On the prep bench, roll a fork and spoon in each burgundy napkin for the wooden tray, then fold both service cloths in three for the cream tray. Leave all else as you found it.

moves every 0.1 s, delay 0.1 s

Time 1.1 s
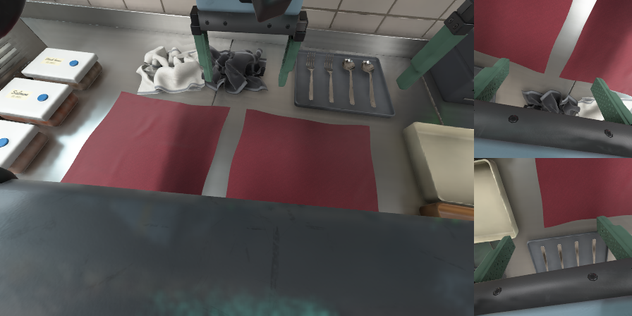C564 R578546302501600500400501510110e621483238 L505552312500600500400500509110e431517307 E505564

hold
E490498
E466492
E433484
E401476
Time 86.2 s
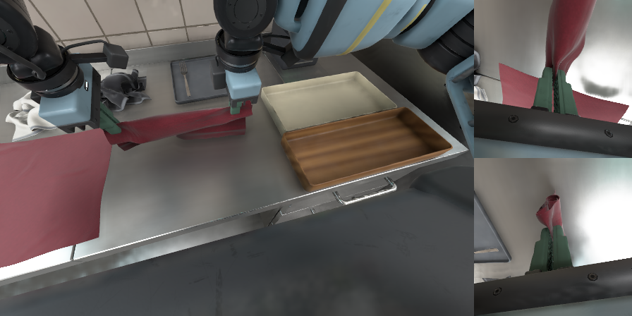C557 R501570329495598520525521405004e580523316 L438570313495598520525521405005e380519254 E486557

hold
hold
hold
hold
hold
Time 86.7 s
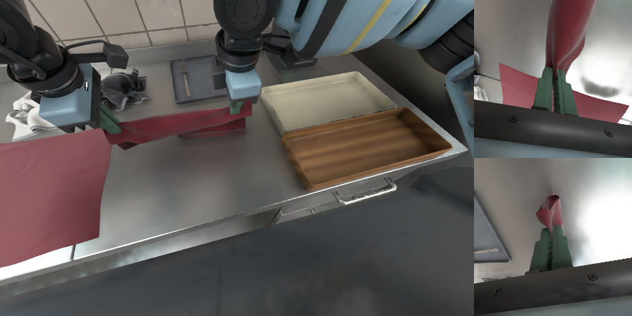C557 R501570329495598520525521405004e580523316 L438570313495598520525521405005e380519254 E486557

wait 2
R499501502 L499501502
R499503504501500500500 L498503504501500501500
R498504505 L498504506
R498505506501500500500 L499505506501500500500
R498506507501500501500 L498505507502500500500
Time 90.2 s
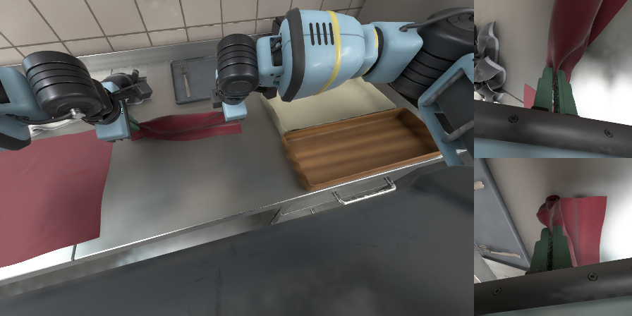C557 R496590349488587547523549416004e579535318 L433588332488588547522548415004e380529257 E486557

R501502496505500501500e502499500 L502500492505500502500
R502502494507500502500e503498499 L502501491506500502500e496499497
R503502493508500502500 L502500491508500502500
R502501492508500502500 L503500491509500502500
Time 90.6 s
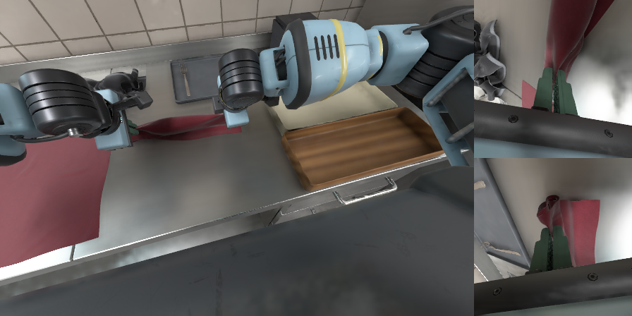C557 R496590347486584553522555419004e580534317 L434588328486584553521555419004e378529255 E486557

R502503491508501502500 L503504489508500502500
R502502492508501503500 L503503490508500502500
R503503492507500502500 L502504491507500502500
R503503492507500502500 L502505491507500502500
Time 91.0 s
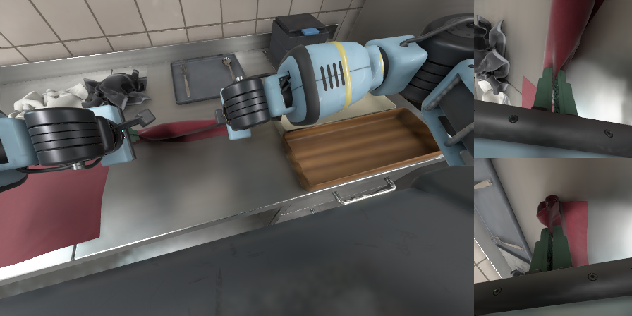C557 R497592343483574565519567428004e581537317 L435589323483575565519567428004e377532253 E486557

R502503492507500502500 L502505491507499502500
R502504492506500501500 L502506492506499502500
R502503493505500501500 L502506493505500502500
R501502494504500501500 L502505495504500501500
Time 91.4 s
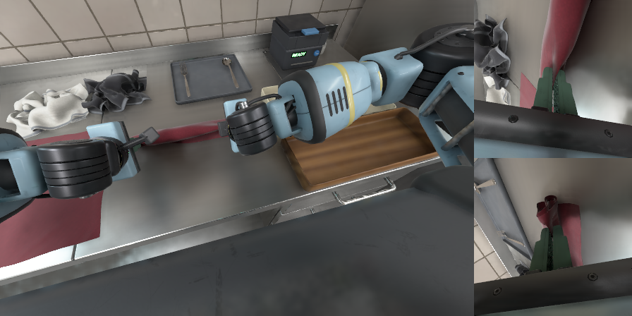C557 R498593340481568571517573434004e581539317 L436591320481568571518573434004e376536253 E486557

R501502496504500501500 L502504496504500501500
R501502496503500501500 L501503496503500501500
R501502497502500501500 L501503497502500500500
L500502499501500500500
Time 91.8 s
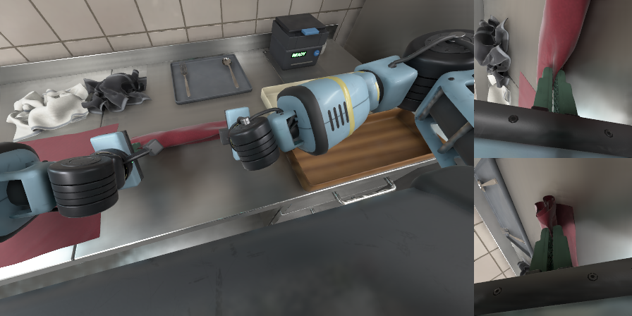C557 R499594337480563575516578439004e581541317 L437593317480563575516578440004e376538254 E486557

R500501500501500500500
R500500500
hold
hold
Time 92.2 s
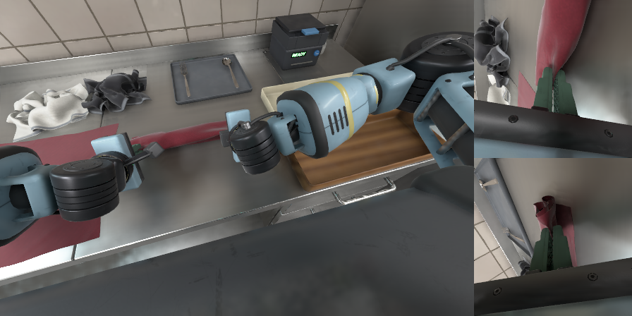C557 R499595337480562576516579441004e581542317 L437594317480562576516579440004e376539254 E486557

hold
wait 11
R501500498
R501501496
R501501495
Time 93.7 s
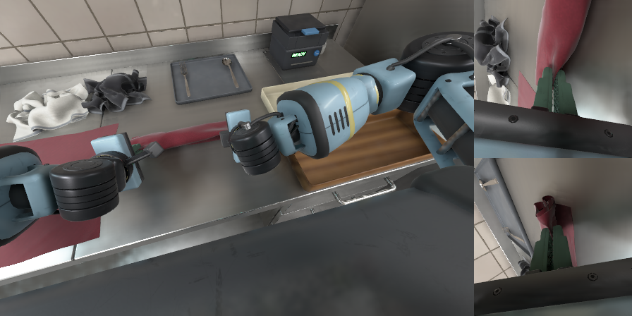C557 R499595336480562576516579441004e581542317 L437594317480562576516579440004e376539254 E486557

R501501495500500500514 L500500500501500500513
R501499497e499496500 L500499500e501496502
R501497499 L500498499500500500500e501495501
R501497497499500500500 L501497497499500500500
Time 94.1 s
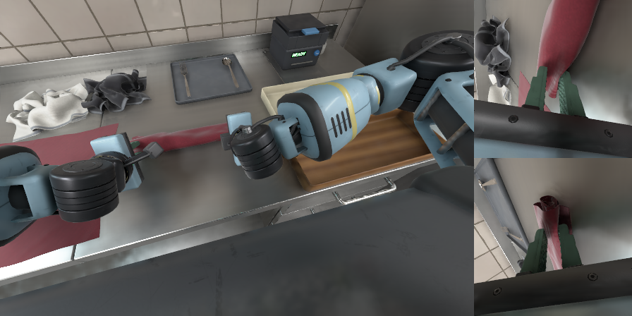C557 R499594334480562576516579441018e581541317 L437593317480561577516579441017e377538254 E486557

R502497495498500499500 L501497495498500500500
R502497494498500499500 L501497493497500500500
R502497493497500499500 L502497492497500499500
R502496493497500499500 L502497493497500499500
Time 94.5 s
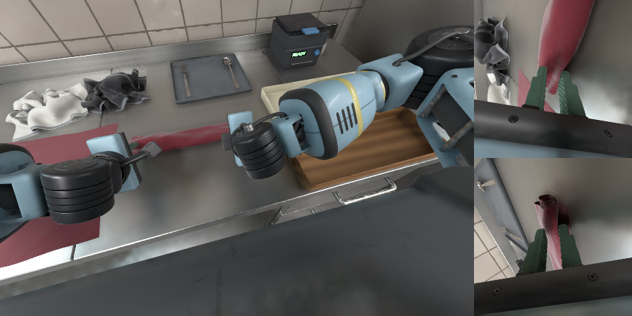C557 R500593332481564574517577438018e581540317 L437592314480564574516577438017e376536253 E486557

R502496493497500499503 L502496494497500499503
R502496494496500499500 L502495495496500499500
R501495496495500499509 L502495496495500499507
R500496498492500498500 L501496497491500498500
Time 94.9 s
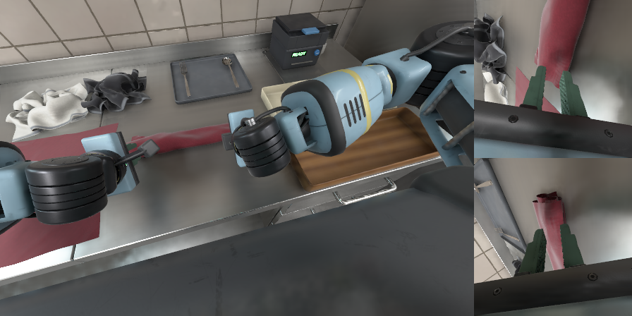C557 R501591329481568571518573434027e581538317 L438590312481568571517573434027e376535253 E486557

R500496499487500496509 L500497498487500496509
R499496498484500496500 L500496499484500496500
R499496498483500496508 L501496499482500496508
R500495500483500495500e502497500 L502496500482501495500e503487501
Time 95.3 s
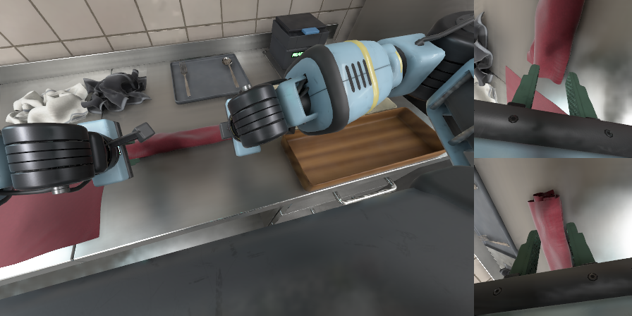C557 R501589328485582555521557420043e583535317 L438588311485582555521557421043e376530252 E486557

R499495502483500495508e498491500 L501496501483501495508
R498495503483500495500e494489500 L500495503483500495500
R497494503484500495507 L500494503484500495507
R497494504485500496500 L501494505485500496500
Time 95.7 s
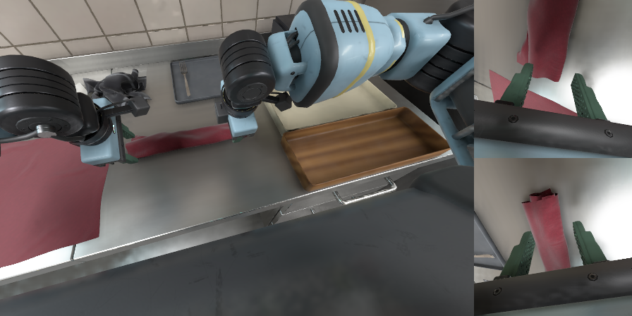C557 R500587329492594532524533409058e582532317 L438586312492594532524533409059e378526253 E486557

R498495505485500496506 L500495505485500496506
R497494506487500497500 L500494506486500496500
R497495506488500497505 L500495506488500497505
R498496506490500497500 L499496506490500498500
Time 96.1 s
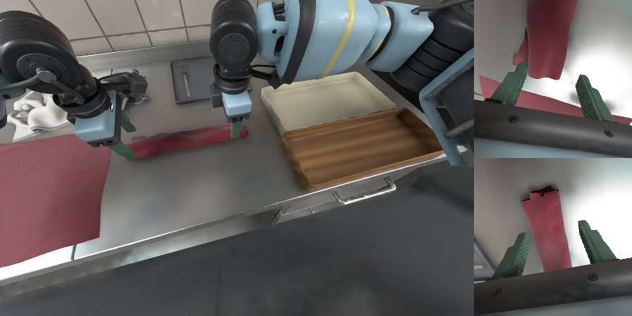C557 R499584331497599510525511404070e577532318 L439584314498599510525511404070e381525257 E486557

R498496506492500498500 L499496506491500498500
R498497503495500499500 L500497503495500498500
R499499501
hold
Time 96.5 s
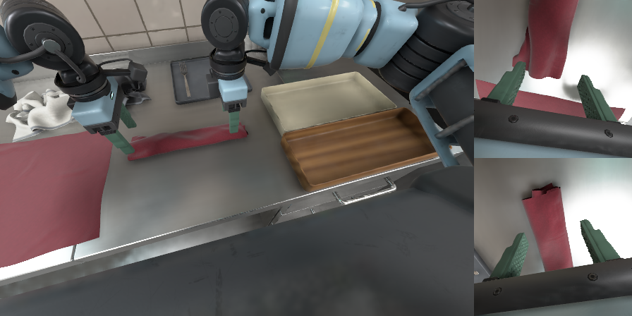C557 R498583333500600500525500403070e573532318 L439582316501600500525500403070e384525261 E486557

hold
E497499
E481494
E452484
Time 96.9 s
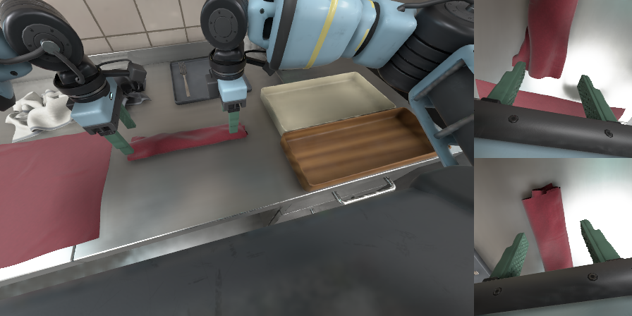C557 R497583333500600500526500403070e573532319 L438582316500600500526500403070e384525260 E485557

E420473
E398466
L500500501 E395465
E412471
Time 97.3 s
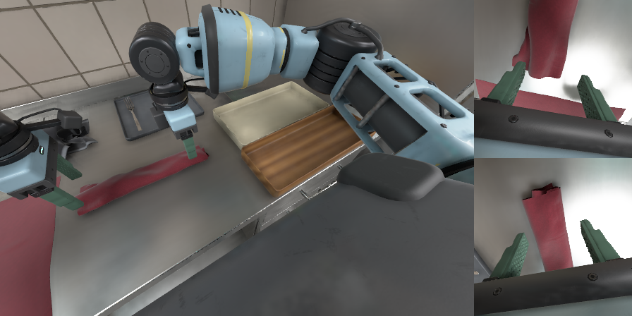C552 R470585327500600500552500414070e546534334 L417584294500600500552500414070e381527225 E469552

E444482
hold
hold
hold
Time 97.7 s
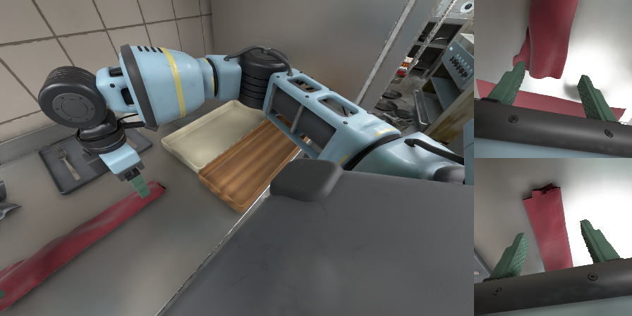C546 R443587312500600500575500434070e514536341 L403586265500600501575500434070e389529188 E452546

hold
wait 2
R495500494 L496498494499500500497
R489501487 L491495487499500500495
R486501482 L488493483
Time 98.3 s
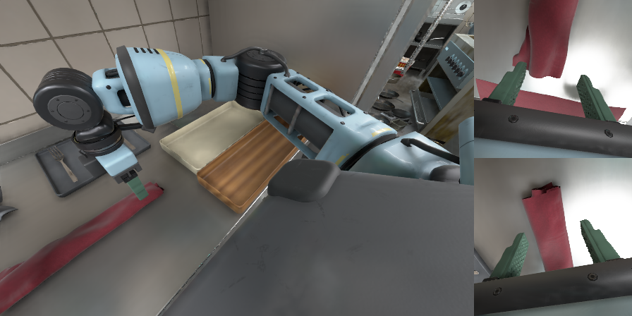C546 R442587311500600500576500435070e512536341 L402586263500600500576500435069e389529186 E451546

R485501481500500500503 L487493482500500500496
R484501481e480498486 L487492481
R484501481e481495485 L487492480500500500496e500497477
R484502481e482498485 L486492480e501496478
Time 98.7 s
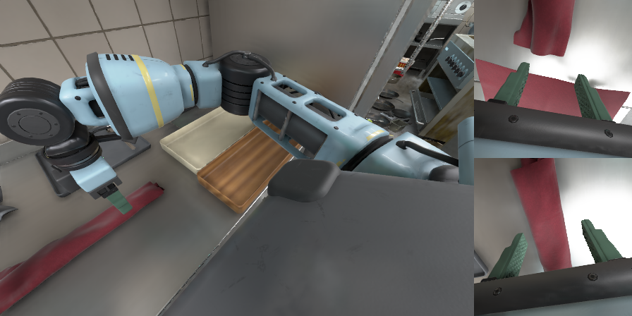C546 R434587302500600500576500434073e504536335 L396582255500600500576500435061e388528178 E451546

R484502482 L485492480500500500496
R486504484 L486493480
R487504486500500500503 L486492481500500500496
R489505489 L487494482
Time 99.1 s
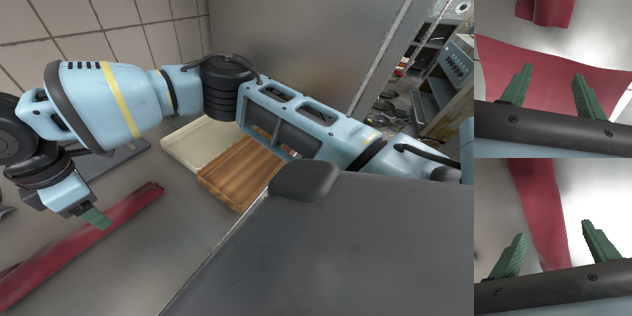C546 R428588294500600500576500434073e496536329 L390578246500600500576500435053e389528168 E451546

R491506491 L488495483500500500496
R492511493 L489495484
R493516494 L490495486500500501496
R495517497 L491496488
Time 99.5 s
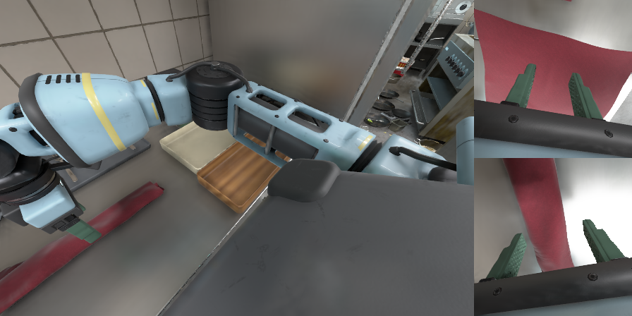C546 R423591290500600500576500435076e492538325 L384576238500600500576500435045e389528161 E451546

R498516499 L492497488499500500497
R500514500 L494497490
R500512500 L495498492
R500510500 L495499493
